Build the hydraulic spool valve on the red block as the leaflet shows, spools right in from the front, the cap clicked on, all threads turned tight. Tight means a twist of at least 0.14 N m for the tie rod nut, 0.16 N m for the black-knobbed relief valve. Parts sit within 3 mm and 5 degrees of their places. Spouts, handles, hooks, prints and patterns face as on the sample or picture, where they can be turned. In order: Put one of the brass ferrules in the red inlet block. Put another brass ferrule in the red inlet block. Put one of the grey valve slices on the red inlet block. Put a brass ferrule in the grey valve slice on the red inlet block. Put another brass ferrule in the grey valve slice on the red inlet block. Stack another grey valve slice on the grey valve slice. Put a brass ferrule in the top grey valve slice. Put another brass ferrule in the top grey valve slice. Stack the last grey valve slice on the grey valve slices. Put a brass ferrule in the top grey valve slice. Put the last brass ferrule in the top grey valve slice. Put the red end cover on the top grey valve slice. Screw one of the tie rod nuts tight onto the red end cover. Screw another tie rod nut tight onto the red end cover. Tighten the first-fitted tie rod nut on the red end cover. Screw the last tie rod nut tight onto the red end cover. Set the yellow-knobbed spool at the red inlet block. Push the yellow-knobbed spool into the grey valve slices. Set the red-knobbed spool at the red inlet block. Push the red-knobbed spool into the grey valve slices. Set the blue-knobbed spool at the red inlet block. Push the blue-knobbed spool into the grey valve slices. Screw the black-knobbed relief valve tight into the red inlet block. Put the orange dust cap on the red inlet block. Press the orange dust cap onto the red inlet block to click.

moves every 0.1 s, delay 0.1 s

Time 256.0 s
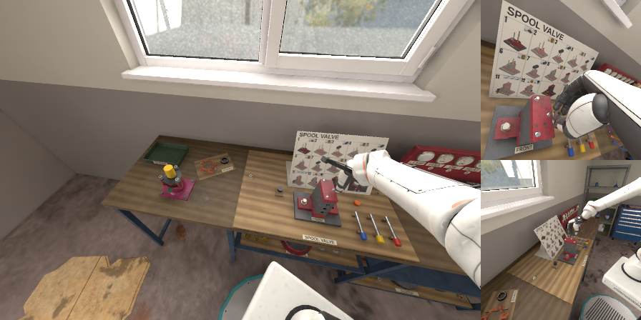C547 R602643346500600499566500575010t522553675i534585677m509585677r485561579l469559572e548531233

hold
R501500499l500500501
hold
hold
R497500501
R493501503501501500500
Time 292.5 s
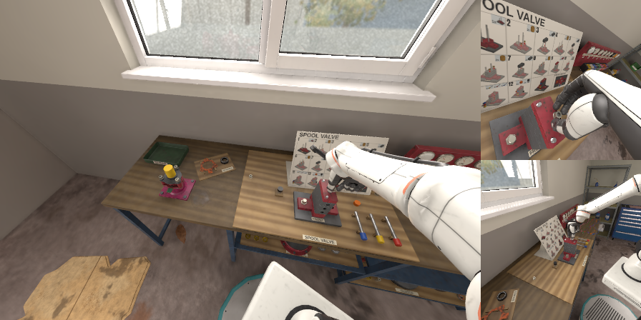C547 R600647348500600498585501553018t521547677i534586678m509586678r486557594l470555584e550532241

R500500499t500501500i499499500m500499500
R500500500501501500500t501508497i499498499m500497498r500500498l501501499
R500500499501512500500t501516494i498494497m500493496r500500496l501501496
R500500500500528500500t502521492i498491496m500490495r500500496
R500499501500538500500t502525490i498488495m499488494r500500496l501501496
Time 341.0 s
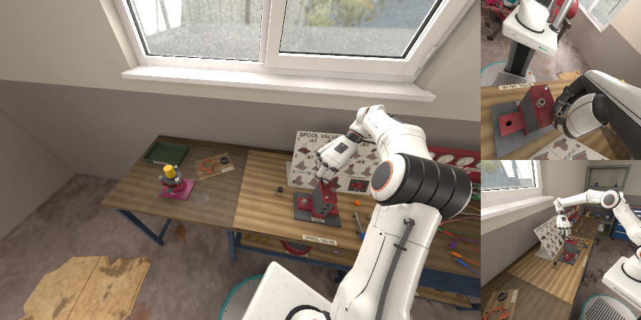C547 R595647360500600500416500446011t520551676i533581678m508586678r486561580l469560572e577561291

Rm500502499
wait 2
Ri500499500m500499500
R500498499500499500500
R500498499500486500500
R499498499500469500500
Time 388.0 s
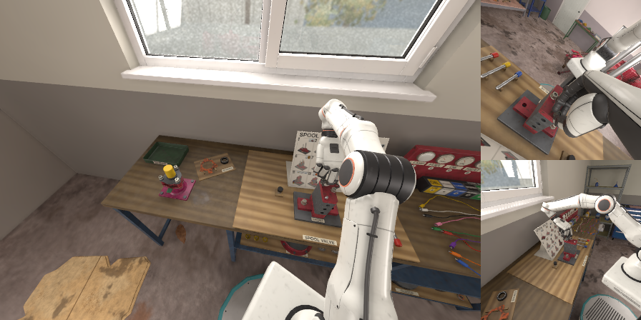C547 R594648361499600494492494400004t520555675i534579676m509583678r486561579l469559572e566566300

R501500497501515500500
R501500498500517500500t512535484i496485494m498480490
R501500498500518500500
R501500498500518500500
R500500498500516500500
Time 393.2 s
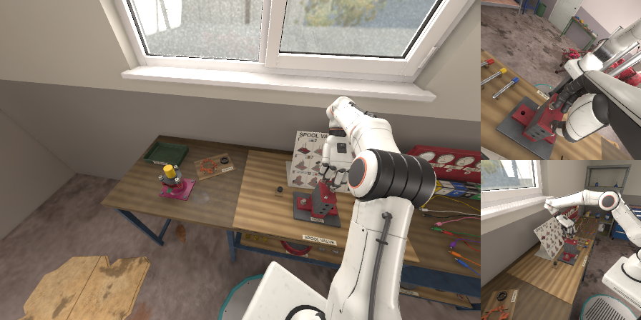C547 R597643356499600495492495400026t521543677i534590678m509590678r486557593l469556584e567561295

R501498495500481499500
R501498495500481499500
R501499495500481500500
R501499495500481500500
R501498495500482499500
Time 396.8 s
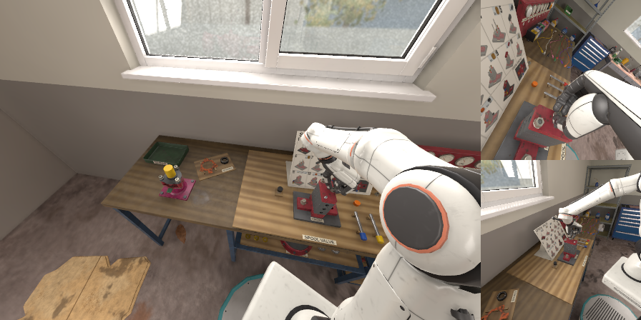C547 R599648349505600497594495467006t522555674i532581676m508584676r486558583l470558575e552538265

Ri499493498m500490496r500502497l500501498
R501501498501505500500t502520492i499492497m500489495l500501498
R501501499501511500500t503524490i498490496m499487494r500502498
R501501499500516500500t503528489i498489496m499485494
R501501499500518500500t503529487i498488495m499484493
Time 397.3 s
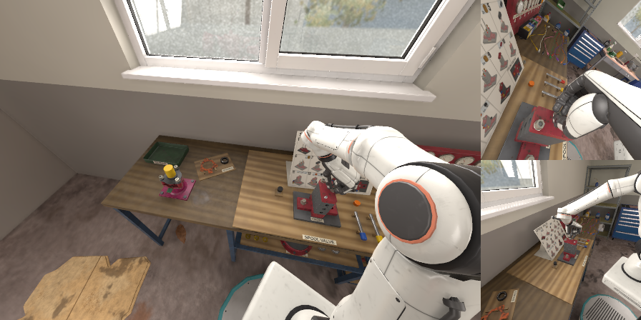C547 R599648349505600498590495456005t522556674i533580676m508584676r486560580l469559572e552539267

R502502498500519500500t503529487i498487495m500483493
R502503498499519501500t503526489i498488496m500481492
R502505499499515501500m500485493
Rt503521491
R501505498500502500500t504522490i498490496
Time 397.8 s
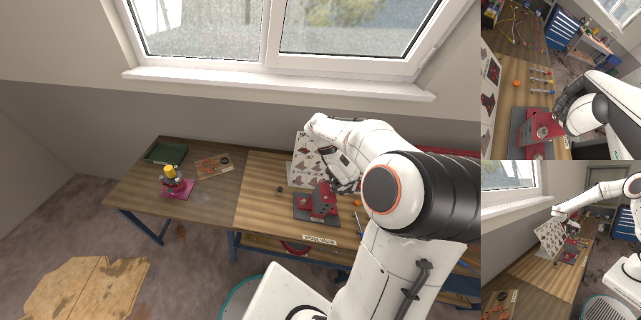C547 R599647349504600496572495431000t522564671i533576675m509582677r486560579l469559572e555543276

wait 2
R501504498t503518492i498492497m499487494r500500501l500500501
R501502498t501503499i499501500m500495497r500500504l501499502
Rt500485504i501511502m500505500r500497512l501497506
Rt499479505i501513503m501509502l501497510
Rt499475505i501513502m501511502r500499504l501498508
R500503499t499474505i500506501m500505501r500500503l501499505
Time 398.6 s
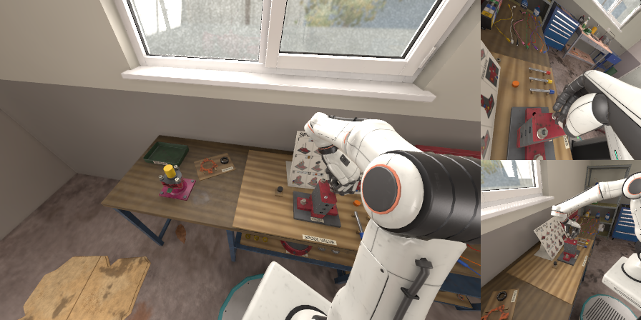C547 R599646349504600496572495431003t522561672i534585677m508585677r486558590l469556579e555543276

Rt500491501i500501500m500501500r500500503l500500502
Rt500499501l500500502
hold
Rt500503500
R501500498500499500500t500505500i500498500m500497500
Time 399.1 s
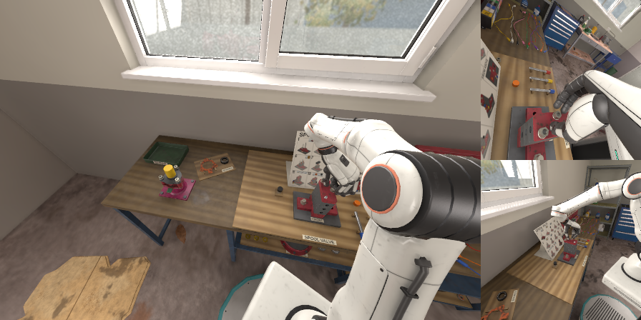C547 R599647349503600496572495431030t521539677i534590678m509590678r486558593l469556585e555544277

R501501498500495500500t501507499m500498500
R501501499500490500500t502518495i499493498m500493497r500500497l501500497
R500502498500487500500t503529491i498487496m499488495r500500496l501501496
R500502498500487499500r500500496
R500500499500492499500t501513496i499496499m500493498r500500496l501501496
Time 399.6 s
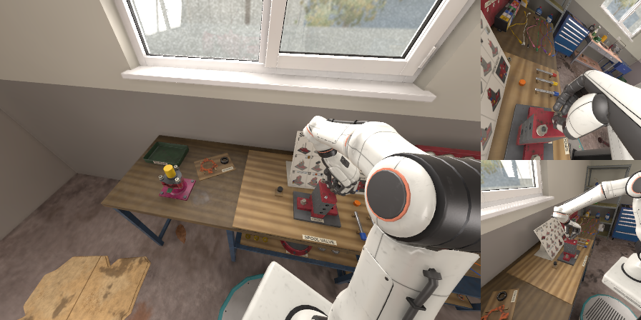C547 R599648349504600497582495443007t523554674i533581676m508585676r486558590l470556582e554542274

Rt500506498i500500501m500496499r500500496
Rt499502499i500502500m501498499r500501496l501501497
Rt499504499i500501500m500496499r500501496l500501497
R501501498t500516494i499494498m500490496r499501496l500501497
Rt502529488i498487496m499484493l500501497
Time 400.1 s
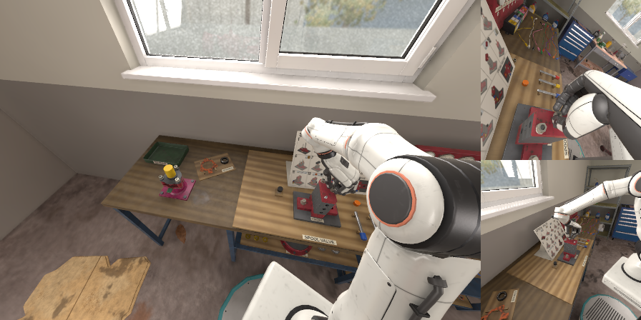C547 R599648349504600497584494446009t523554674i533582676m509585676r486558584l470558576e553541272

R501501499t502529487r499501497l500501497
R502501499500502500500t502530487i498488495m499484493
R502501499500505500500m500483493r500502498
R502502498500509500500i498488496l500500499
R502502498500511500500i498489496r500502499
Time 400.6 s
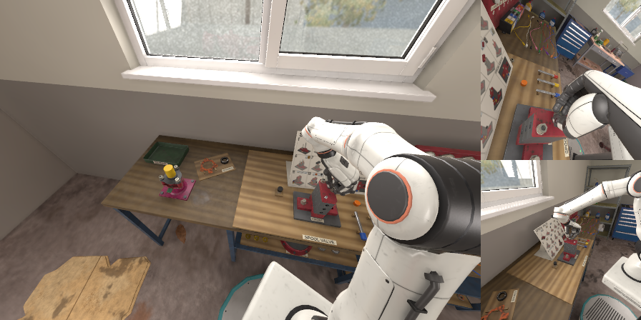C547 R599648349505600497582494442004t523556674i533579675m508584677r486560580l469559573e554541273

R502502499500512501500
R502502498500512501500
R502502498500511500500
R501502498500507500500
hold
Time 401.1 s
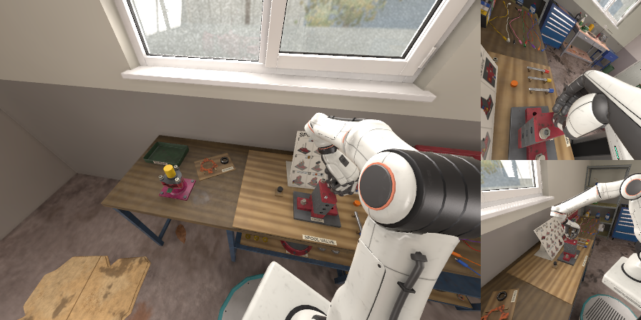C547 R599648349504600496568494427004t522555674i533578676m509584677r486561580l469559572e555545278

hold
R501502498500507500500
R502501498500513500500
R502501498500516500500
R502502497500516500500
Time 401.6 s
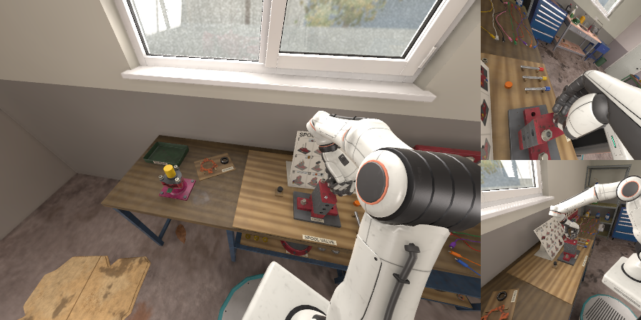C547 R599648349503600495559494419004t521556674i533578675m509584677r486561580l469559572e557546281

R502502497500516501500i498491496m499482491
R501502497500515501500
R501502497500510500500
hold
hold
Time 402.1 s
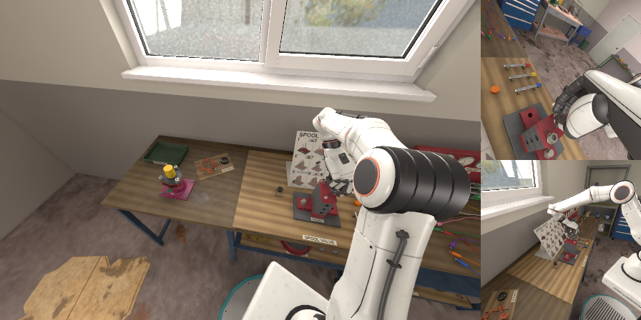C547 R600648349502600495539494408004t519556674i533577675m509584677r486561580l469559572e560551286

R500501497500505500500t507530487i498493497m499481491
R501501497500510500500
R501502497500512501500
R501502496500510501500
R500502497500506500500
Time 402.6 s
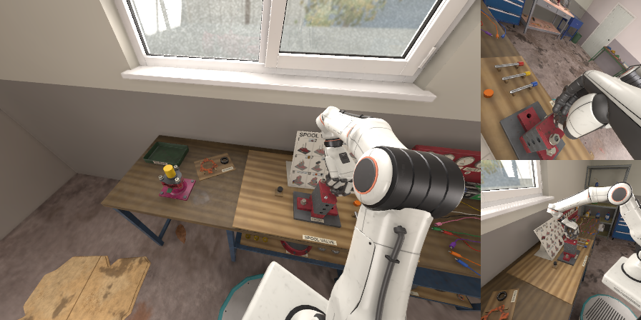C547 R600648349501600495527495404004t520556674i533577675m508584677r486561580l469559572e561552287

R500502497500503500500
hold
Rt508530487m499481490
R500501497t506523491i498495498m500485493
R500499496t502508497i499498499m500495498
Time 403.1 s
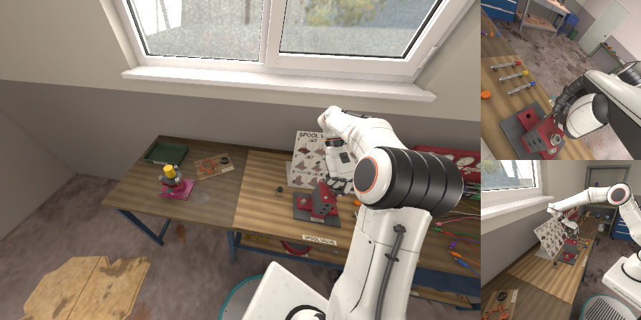C547 R600648349501600495524495403003t520556674i533577675m508584677r486561580l469559572e562553288

R500497497t500499500i500501500m500501500
Rt500499500m500502500
Rt500499500i500502500m500502500
Rt500499499i500503500m500503500
Rt500497499i501505500m500504500
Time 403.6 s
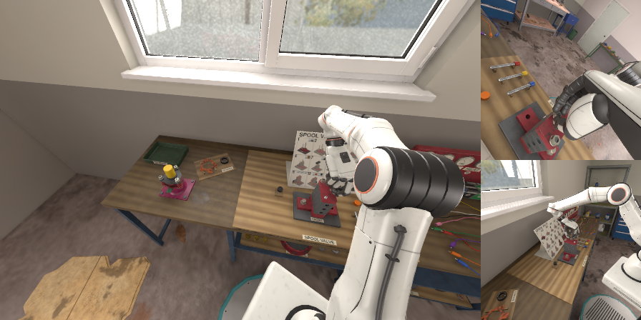C547 R600647349501600495524495403009t519552675i533578675m508586677r486561580l469559572e562553288

R500499498i501506501m500502500
Rt500498500
Rt501496501i500503501r500498503l501498503
Rt501495502i500503502m500501501r500496505l501496504
Rt502494503i500505503m501501501r500497513l501497512
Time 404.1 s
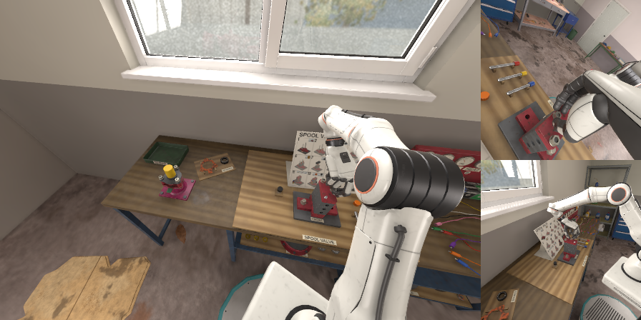C547 R600647349501600494524494403018t520548674i534585676m508589677r486560582l469558574e562553288

R501493499t502499501i499504501m501500500l501499509
R503487499500498500500t501499501i500502501r500500505l501500505
R511486501501493500500i500501500r500500502l501500502
R520490503501488500500m500501500
R526493504500484500500
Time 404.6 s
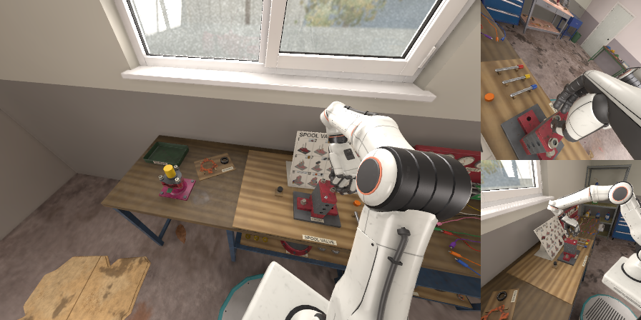C547 R603643350501600495531495405024t521544677i534590678m509589677r486557593l470555584e562552287

R529494504500482500500
R529497504500482500500
R529501505501481499500
R529507505501481499500
R529510505501481500500
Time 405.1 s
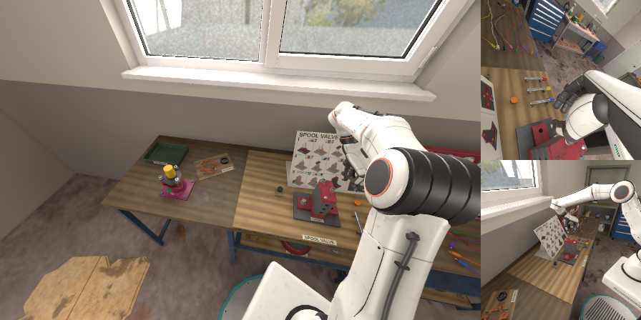C547 R619642353502600496561496421025t521544677i534590678m509590677r486557594l470555585e564550284

R528511505501482500500
R528511504501482500500
R528512504501481499500
R528512504501481499500
R528511505501481500500
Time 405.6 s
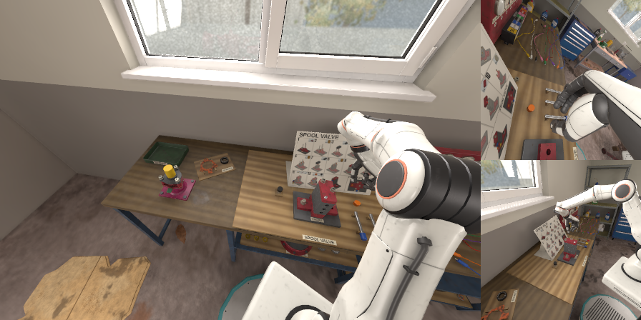C547 R634649356502600496584496446025t521544677i534590678m509590677r486557594l470555585e567549282

R528511505501482500500
R528512505502482500500
R529512504502481500500
R528511504502481499500
R528511505501481499500
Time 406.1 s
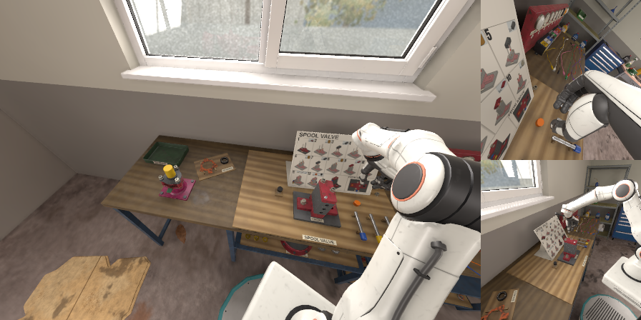C547 R650655360501600497598498479025t521544677i534590678m509590677r486557594l470555585e572549280

R528512505501482500500
R528512505502482500500
R528512505502482500500
R528511505502482500500
R528512505502482500500
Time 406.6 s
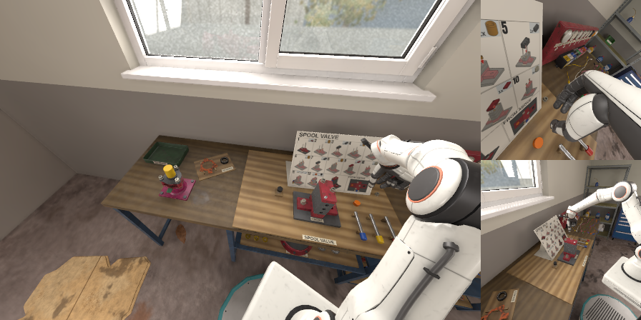C547 R665662363501600498599499513025t521544677i534590678m509590677r486557594l470555585e579551278

R528513504502481500500
R526514504501481500500
R525516504501482500500
R523518504502483500500
R522518504502483500500
